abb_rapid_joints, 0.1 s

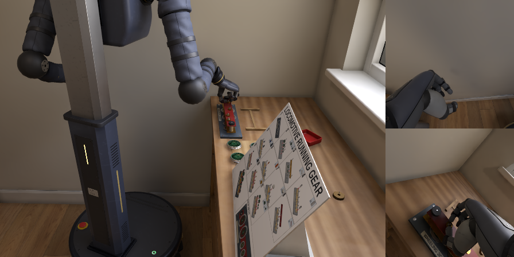R joints -16 20 -7 109 -19 -71 67, 397 -348 810, 4 -4 -100, 67 -74 5, 4, tips 17 33 106, 18 60 109, 7 44 65, -10 42 58, -22 41 52. L joints -46 -8 11 114 -27 -39 50, 204 317 749, 0 0 -100, -70 -72 0, 10, tips 15 -29 124, 15 -64 126, 6 -44 74, -10 -40 66, -22 -39 59. Torso joints 823. Base. Camera -894 -719 1418, 80 34 -49, 40 -92 1
T_ROB_R: MoveAbsJ [-15.8,20.0,-7.0,108.9,-19.1,-71.3,66.6], vmax, fine, tool0;
T_ROB_R: g_MoveTo 4.3;
T_ROB_R: Set_thumb [17.0,32.7,106.4];
T_ROB_R: Set_index [18.0,59.9,108.6];
T_ROB_R: Set_middle [6.8,44.1,64.9];
T_ROB_R: Set_ring [-9.9,42.4,57.8];
T_ROB_R: Set_little [-21.8,41.2,52.2];
T_ROB_L: MoveAbsJ [-45.6,-8.1,11.1,113.9,-26.9,-39.0,49.7], vmax, fine, tool0;
T_ROB_L: g_MoveTo 10.0;
T_ROB_L: Set_thumb [14.8,-29.0,124.1];
T_ROB_L: Set_index [15.0,-64.2,125.6];
T_ROB_L: Set_middle [6.0,-43.7,74.5];
T_ROB_L: Set_ring [-10.0,-40.3,66.0];
T_ROB_L: Set_little [-21.6,-38.8,59.5];
Set_torso [822.8];
Set_base [0.0,0.0,0.0];

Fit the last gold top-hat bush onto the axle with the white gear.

T_ROB_R: MoveAbsJ [-15.8,20.0,-7.1,108.8,-19.1,-71.3,66.6], vmax, fine, tool0;
T_ROB_R: g_MoveTo 0.4;
T_ROB_R: Set_thumb [17.0,34.9,105.0];
T_ROB_R: Set_index [18.5,56.4,107.6];
T_ROB_R: Set_middle [6.8,44.2,65.6];
T_ROB_R: Set_ring [-9.9,42.5,58.1];
T_ROB_R: Set_little [-21.5,41.2,52.1];
T_ROB_L: Set_thumb [14.8,-28.5,124.2];
T_ROB_L: Set_index [15.2,-63.9,124.7];
T_ROB_L: Set_middle [5.9,-43.7,73.7];
T_ROB_L: Set_ring [-10.0,-40.3,66.1];
T_ROB_L: Set_little [-21.3,-39.1,59.0];
